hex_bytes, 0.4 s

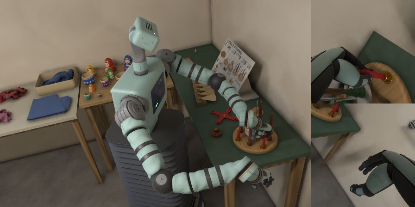R 269 955 706, 0 100 0, 90 0 43, 35, tips 12 15 104, 18 63 106, 4 63 105. L 384 1002 1027, 2 98 22, -98 5 -17, 2, tips 13 -30 104, 13 -51 105, 6 -38 52. Base. Camera 1897, -9 57 82, 99 16 0

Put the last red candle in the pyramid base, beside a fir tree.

8008008008008008009078008008008008008008008008007FC80481E800800800FFF8007E07F58028227F7800800800800800800
